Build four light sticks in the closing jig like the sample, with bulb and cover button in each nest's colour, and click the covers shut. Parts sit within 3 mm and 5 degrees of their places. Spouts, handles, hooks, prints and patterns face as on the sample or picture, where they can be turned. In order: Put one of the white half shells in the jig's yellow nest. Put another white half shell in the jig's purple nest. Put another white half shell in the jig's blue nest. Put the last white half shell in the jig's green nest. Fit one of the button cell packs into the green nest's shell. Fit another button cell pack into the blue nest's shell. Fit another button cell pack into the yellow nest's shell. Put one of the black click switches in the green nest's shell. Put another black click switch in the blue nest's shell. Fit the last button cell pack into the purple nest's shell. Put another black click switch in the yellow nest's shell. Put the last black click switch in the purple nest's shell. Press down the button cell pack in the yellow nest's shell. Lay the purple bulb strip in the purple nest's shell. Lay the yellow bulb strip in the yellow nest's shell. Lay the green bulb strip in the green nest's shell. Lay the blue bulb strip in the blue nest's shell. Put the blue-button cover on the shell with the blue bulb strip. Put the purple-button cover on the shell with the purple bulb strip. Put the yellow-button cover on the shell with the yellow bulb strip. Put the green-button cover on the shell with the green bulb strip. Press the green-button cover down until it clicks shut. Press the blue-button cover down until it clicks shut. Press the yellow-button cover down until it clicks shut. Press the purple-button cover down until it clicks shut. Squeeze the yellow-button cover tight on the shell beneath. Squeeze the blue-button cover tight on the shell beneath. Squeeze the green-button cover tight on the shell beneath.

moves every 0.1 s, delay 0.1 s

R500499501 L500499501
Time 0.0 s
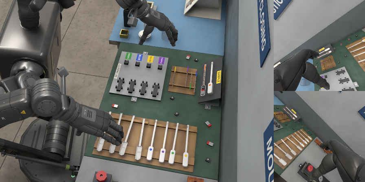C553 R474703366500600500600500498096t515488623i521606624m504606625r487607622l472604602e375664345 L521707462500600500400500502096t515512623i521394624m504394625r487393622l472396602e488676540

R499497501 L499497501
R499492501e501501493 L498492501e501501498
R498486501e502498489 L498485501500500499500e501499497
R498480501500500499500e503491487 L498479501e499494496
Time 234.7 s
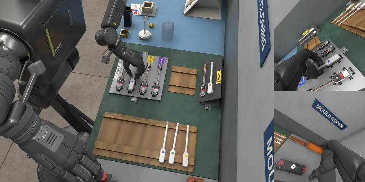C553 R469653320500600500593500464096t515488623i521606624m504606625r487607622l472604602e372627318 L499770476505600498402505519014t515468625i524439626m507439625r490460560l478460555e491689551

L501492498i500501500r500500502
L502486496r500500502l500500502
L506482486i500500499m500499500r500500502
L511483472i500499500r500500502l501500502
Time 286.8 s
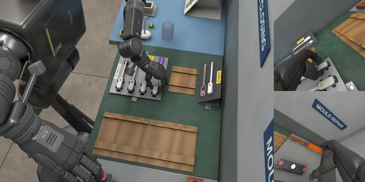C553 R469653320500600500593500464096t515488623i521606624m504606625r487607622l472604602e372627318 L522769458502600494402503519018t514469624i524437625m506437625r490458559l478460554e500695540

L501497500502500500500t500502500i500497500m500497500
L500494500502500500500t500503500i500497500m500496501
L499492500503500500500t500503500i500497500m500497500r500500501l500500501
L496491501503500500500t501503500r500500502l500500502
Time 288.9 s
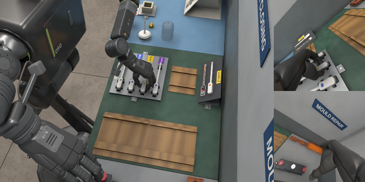C553 R469653320500600500593500464096t515488623i521606624m504606625r487607622l472604602e372628318 L509769461504600499402504519019t515471625i524437626m506437626r490459566l479461560e497698540

L500498502496500501500r500500497
L500496502495500501500t500494499l501500497
L500496501496500501500r500500497
L500496501497500501500r500500497l500500498
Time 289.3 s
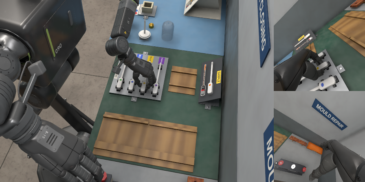C553 R469653320500600500593500464096t515488623i521606624m504606625r487607622l472604602e372628318 L509769461503600495402504519017t515469624i524438626m507436625r490459564l479461558e497696542

L501497500t501496499l500500498
Li500503499m500501500r500499498l500499498
hold
hold
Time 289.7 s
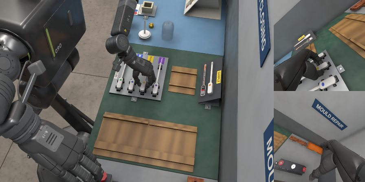C553 R469653320500600500593500464096t515488623i521606624m504606625r487607622l472604602e372628318 L509768461502600492402503519017t515470624i524439626m507438625r490459561l479460555e496695544

hold
L501501500
L501503500
L501504500501500500500
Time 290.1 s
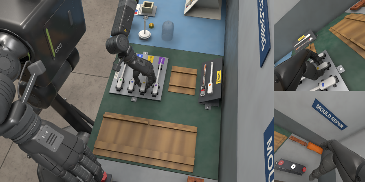C553 R469653320500600500593500464096t515488623i521606624m504606625r487607622l472604602e372628318 L509768461502600492402503519017t515469624i524438626m507437625r491459560l479460555e496695543

L501504500502500500500t500497499
L501503500502500500500t500499500i500501500m500501500
Lt500501500i500499500m500499500
Lt500501500i500498500m500498500
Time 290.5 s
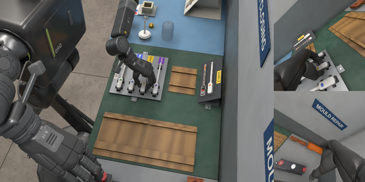C553 R469653320500600500593500464096t515488623i521606624m504606625r487607622l472604602e372628318 L509769461502600494402503519017t515470624i524438626m507438625r491459560l479460555e496696542

L500500501501500500500t500502500i500498500m500497500
L500497500502500500500t500502500i500497500m500496501
L500494500502500500500t500504500i500494500m500494501r500500501l500500501
L500492500503500499500m500495500r500500502l500500502
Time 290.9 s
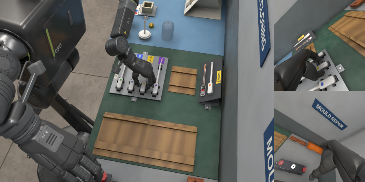C553 R469653320500600500593500464096t515488623i521606624m504606625r487607622l472604602e372628318 L509769461502600496402503519022t515472625i524436626m507435625r491459560l479460555e497696542

L497492501503500499500t500502500i500497500m500498500l500500503
L489493501r499500502l500500502
L481495503r499500502l500500502e497502500
L476498504
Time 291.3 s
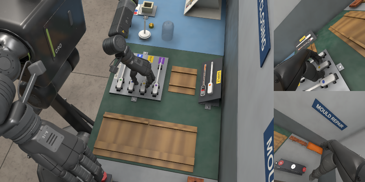C553 R469653320500600500593500464096t515488623i521606624m504606625r487607622l472604602e372628318 L507766461504600499402504519029t515475625i524431626m507431625r490459562l479460557e497697542

L476501505r500500502
L481504504l500501501
L488506502
L496508501r500501501
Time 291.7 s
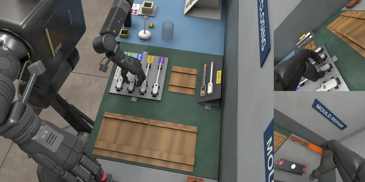C553 R469653320500600500593500464096t515488623i521606624m504606625r487607622l472604602e372627318 L497767463504600499402504519029t515475625i524431626m507431625r490459565l478460559e494699542

L499508501t500496500i500504500m500503500r500501501
L501506500t500494500i500506500m500506500
L502504500i500507500
Lt500495500i500507500m500506500
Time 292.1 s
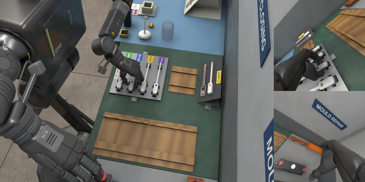C553 R469653320500600500593500464096t515488623i521606624m504606625r487607622l472604602e372627318 L496769463504600499402504519023t515472625i524434626m507434626r490460566l478461559e493700542

Lt500495500i500507500m500506500
Lt500500499m500503500
Lt501495498i499504498m499502498r500500499l501500500
Lt501492498m499502498r500500497l501500498
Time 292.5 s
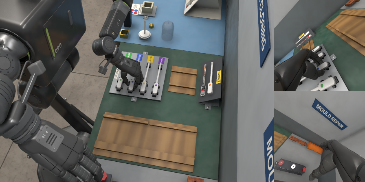C553 R469653320500600500593500464096t515488623i521606624m504606625r487607622l472604602e372627318 L497769463504600499402504519017t515471625i524439627m507439626r490460566l478461559e493700541

L499500501499500501500t501490498i499503498m499503498
L500499501498500501500m500503499r500500497l501500497
L501498501497500501500t501493498i499505499r500500497
L501496501496500501500t500495499l500500498
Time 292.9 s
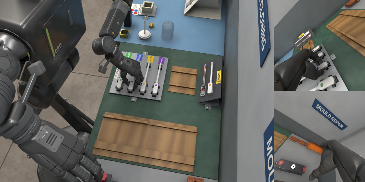C553 R469653320500600500593500464096t515488623i521606624m504606625r487607622l472604602e372627318 L496769463503600497402504519016t515469624i524438626m506438625r490460563l479461557e493700542

L501495501496500501500r500499498l500499498
L501496501497500501500l500499499
L501498501498500501500i500503499m500502500
L501499500
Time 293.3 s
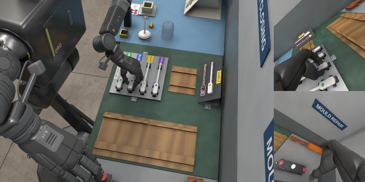C553 R469653320500600500593500464096t515488623i521606624m504606625r487607622l472604602e372627318 L496768463502600493402503519016t514470625i524440626m507439625r490459560l479460555e492698544

hold
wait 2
L501501500
L501503500501500499500
L501504500
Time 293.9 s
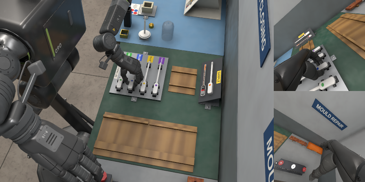C553 R469653320500600500593500464096t515488623i521606624m504606625r487607622l472604602e372627318 L496768463502600492402503519016t514470625i524439626m507439626r490459560l479460555e492697545

L501504499502500500500t501495499
L501503500t500498500i500501500m500501500
Lt500501500i500499500m500499500
L500503501501500500500t500501500i500498500m500498500
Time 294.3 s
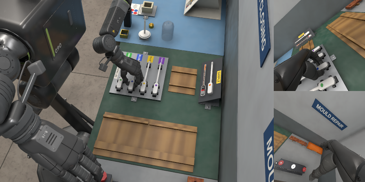C553 R469653320500600500593500464096t515488623i521606624m504606625r487607622l472604602e372627318 L496769463503600494402504519016t514470625i524440626m507439626r490459560l479460555e492698544

L500502500t500502500i500497500m500497500
L500499500502500500500t500502500i500496501m500497500
L500496501503501500500t500505500i500491501m500494500r500500501l500500501
L499493501503501500500t501503500i500492500r500500502l500501502
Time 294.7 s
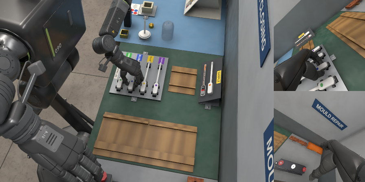C553 R469653320500600500593500464096t515488623i521606624m504606625r487607622l472604602e372627318 L496769463503600495402504519021t514473625i524437626m507436626r490459560l479460555e492699543

L496491501503500500500t501501499i500496499r500501503l500502503e503502496
L489492502r500501503e500504497
L482495503i500501500r500500502l500500502e495506498
L476499505m500501499r500500502l501500502e490507500
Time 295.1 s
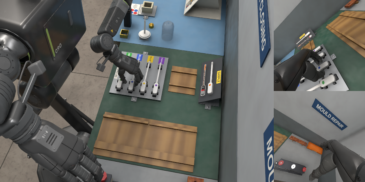C553 R469653320500600500593500464096t515488623i521606624m504606625r487607622l472604602e372628318 L495766464503600499402503519029t515475625i524431625m507431626r490460563l478461557e493700542

L476502506r500500502
L482504505
L488506503
L495507501
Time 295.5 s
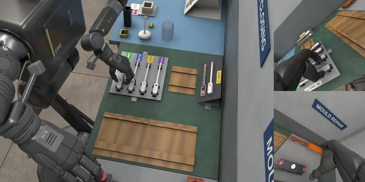C553 R469653320500600500593500464096t515488623i521606624m504606625r487607622l472604602e372628318 L485766465503600499402503519028t515475624i524431626m507432625r490460565l479461559e489702543

L499508500t500498500i500503500m500502500
L501506500t500496501i500506500m500504501
L501504500
Lt500496500i500506500m500505500
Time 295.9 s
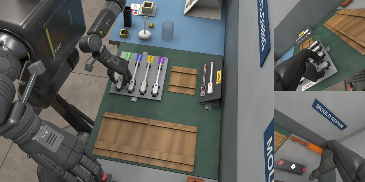C553 R469653320500600500593500464096t515488623i521606624m504606625r487607622l472604602e372628318 L483769466503600499402503519024t515473624i524434626m507434625r490460566l479461559e488704542

Lt500494500i500506500m500506500
Lt500494500i500506500m500506500
Lt500498499i500503499m499501499
Lt500493497i499504498m499502498r500499499l500499499
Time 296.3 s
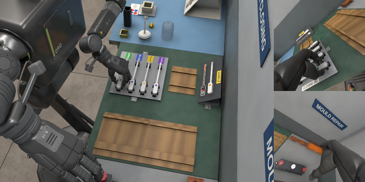C553 R469653320500600500593500464096t515488623i521606624m504606625r487607622l472604602e372628318 L484769466504600499402504519017t515470625i524439626m507438626r490460566l479461559e488704542

L500501501r500500497l500500498
L500500501498500501500m500503499l500500497
L501498502496500501500r500500497l500500497
L501496502495500501500t501495499r500500497
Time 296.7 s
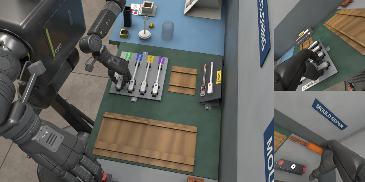C553 R469653320500600500593500464096t515488623i521606624m504606625r487607622l472604602e372628318 L483769466503600498402504519016t515469624i524438626m506438625r490460563l479461557e488703543

L501495501496500501500t501496499m500503499l500499498
Lr500499498
L501498500i500503499
L501499500499500500500m500502499
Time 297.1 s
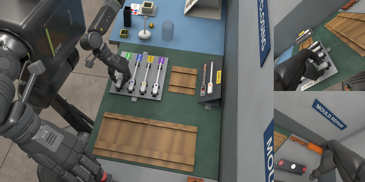C553 R469653320500600500593500464096t515488623i521606624m504606625r487607622l472604602e372628318 L483768466502600493402504519016t515470624i524439626m507438625r490460561l479460555e487701545

L501499500
hold
hold
L501501500502500500500
L501503500503500500500
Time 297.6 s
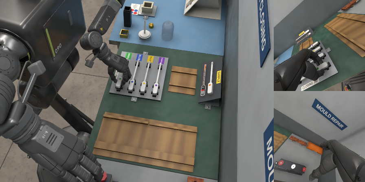C553 R469653320500600500593500464096t515488623i521606624m504606625r487607622l472604602e372628318 L483768466502600492402504519016t515470624i524439625m507438625r491459560l479460555e487700545

L501504499
L501503500t500496500i499502500m500501500
Lt500499500i500501500
L501502501t500501500i500499500m500499500
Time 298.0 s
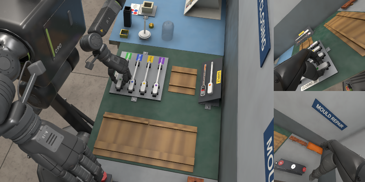C553 R469653320500600500593500464096t515488623i521606624m504606625r487607622l472604602e372628318 L483769466503600494402504519016t515470624i524439625m507438625r491459560l479460555e487702544

L501503501t500502500i500498500m500499500
Lt500502500i500497500m500498500
Lt500502500i500496500m500497500
Lt500504500i500494501m500496500
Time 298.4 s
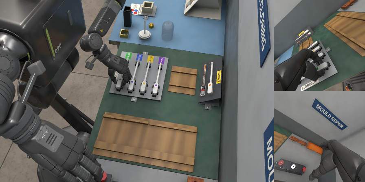C553 R469653320500600500593500464096t515488623i521606624m504606625r487607622l472604602e372628318 L483769466503600494402504519019t515472625i524439625m507437625r491459560l479460555e487702544

Lt500502500i501493501
Li501492501
Li501492501
Lm500499500r500500501l500500501
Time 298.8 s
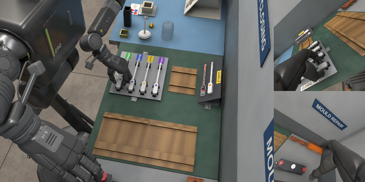C553 R469653320500600500593500464096t515488623i521606624m504606625r487607622l472604602e372628318 L483769466503600494402504519026t515475625i524434625m507433625r491459560l479460555e487702544

Li499500500r500500502l500500502
Ll500500503
Li499502500r500500502l500500502
L501499500i500501500r500500502l500500502
L501497500
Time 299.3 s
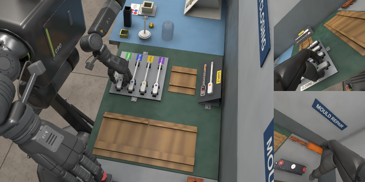C553 R469653320500600500593500464096t515488623i521606624m504606625r487607622l472604602e372628318 L483770466502600494402503519028t515474625i524431625m507432625r491459562l478460557e487702544

L501494500r499500502
L504486500r499500502l501500501
L511478499t500502500i500498500m499497500e509491502
L533469496501500500500t500508500i500492500m499492500e519481503
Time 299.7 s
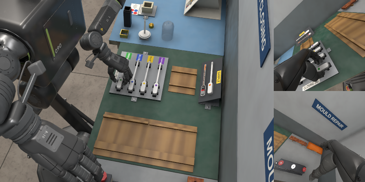C553 R469653320500600500593500464096t515488623i521606624m504606625r487607622l472604602e372628318 L484767466502600494402503519028t515474625i524432625m507432625r490459564l478460558e487701544

L556465493t500513500i500487500m500487500r500501501l500501501e526472504
L577463493501500501500t501517500i500484500m500484500e529462506
L583466495501501501500t500515500i500486500m500486500e527459507
L575472502t500509500
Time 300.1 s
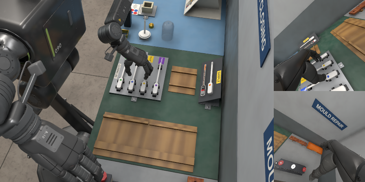C553 R469653320500600500593500464096t515488623i521606624m504606625r487607622l472604602e372627318 L507753463502600496402503519058t515489625i524417626m506417625r490460566l478461560e497691546

L560481508501500501500
L538491515502500501500
L521496519
L506499521501500500500
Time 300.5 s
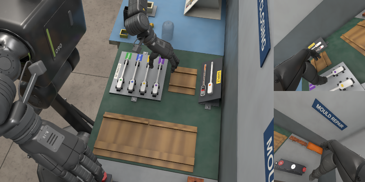C553 R469653320500600500593500464096t515488623i521606624m504606625r487607622l472604602e372628318 L527746466501600498402501520070t515495625i524411626m506411625r490460566l478461560e501678549

L497500520501500500500
L492500516501500501500
L492500513
L495500507
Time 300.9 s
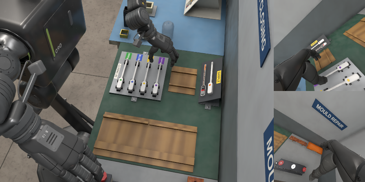C553 R469653320500600500593500464096t515488623i521606624m504606625r487607622l472604602e372628318 L528746474500600499402501520070t515495625i524411626m506411625r490460566l478461560e497673554

L498501504
L500500501501500500500
hold
hold
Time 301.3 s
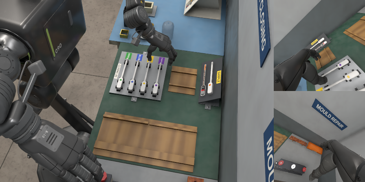C553 R469653320500600500593500464096t515488623i521606624m504606625r487607622l472604602e372628318 L526746476500600500402500520070t515496625i524411626m506411625r490460566l478461560e495671556

hold
L501500500
hold
hold
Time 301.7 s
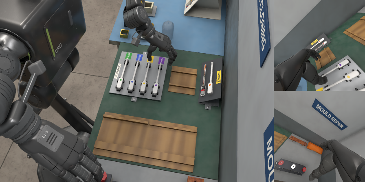C553 R469653320500600500593500464096t515488623i521606624m504606625r487607622l472604602e372628318 L526746476500600500402500520070t515496625i524411626m506411625r490460566l478461560e496671556

hold
hold
hold
hold
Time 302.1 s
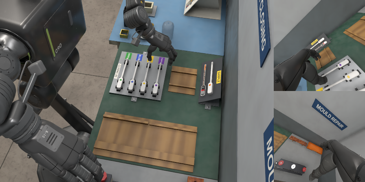C553 R469653320500600500593500464096t515488623i521606624m504606625r487607622l472604602e372628318 L526746476500600500402500520070t515496625i524411626m506411625r490460566l478461560e496671556

done
